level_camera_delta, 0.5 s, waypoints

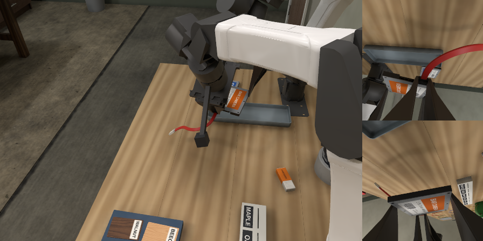R 119 460 649, -29 77 -57, 91 4 -42, 69. L 63 460 567, 25 78 57, -92 0 40, 13. Camera 598, -2 65 76, 100 4 0

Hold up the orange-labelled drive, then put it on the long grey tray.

R501502499499500499490 L501501498501500498495
